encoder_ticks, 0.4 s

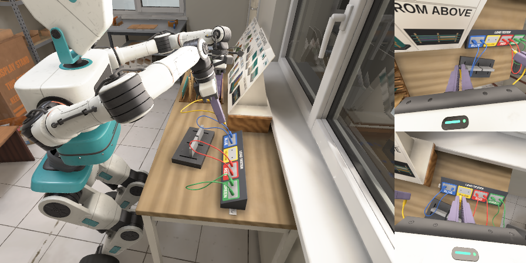R joints 120 23 -104 90 -81 80 70, 548 -88 194, 35 0 -94, -8 -100 -3, 7. L joints 98 23 -80 62 -74 98 39, 555 105 161, -8 -28 -96, -6 -96 28, 8. Torso joints 223. Base. Camera 417 -762 657, 5 79 -61, 100 -7 0
3416,2314,867,3070,1126,2961,2842,7,3160,2313,1142,2754,1202,3162,2489,8,223,0,0,2048

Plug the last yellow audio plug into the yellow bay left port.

3309,2316,829,2964,1140,2959,2776,0,3145,2304,1162,2742,1243,3164,2517,0,223,0,0,2048
